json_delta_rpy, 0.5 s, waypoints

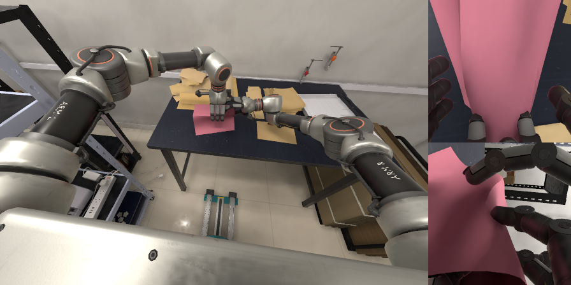R 691 34 864, -12 98 -16, -14 14 98, 26, tips 0 -3 141, 23 1 139, 0 41 147, -23 3 140. L 687 64 860, 24 1 -97, 97 8 24, 94, tips 0 57 144, 23 -55 147, 0 -55 147, -23 -54 146. Camera 124 9 1319, 61 8 -79, 13 -99 0

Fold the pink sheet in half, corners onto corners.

{"right": {"position": {"x": 0.0, "y": 0.3, "z": -0.2}, "grip": 0.09, "thumb": {"thumb_x": 0.0, "thumb_y": 8.4, "thumb_z": -4.3}, "index": {"index_x": 0.0, "index_y": -8.2, "index_z": -4.9}, "middle": {"middle_x": 0.0, "middle_y": 0.8, "middle_z": 0.7}, "ring": {"ring_x": 0.0, "ring_y": -10.4, "ring_z": -5.8}}, "left": {"position": {"x": 0.3, "y": -0.5, "z": 0.1}, "rotation": {"roll": 0.1, "pitch": -0.3, "yaw": -0.3}, "grip": 0.45, "thumb": {"thumb_x": 0.0, "thumb_y": -19.7, "thumb_z": 0.1}, "index": {"index_x": 0.0, "index_y": -0.2, "index_z": -0.2}, "middle": {"middle_x": 0.0, "middle_y": 19.7, "middle_z": 0.0}, "ring": {"ring_x": 0.0, "ring_y": -0.1, "ring_z": -0.3}}}
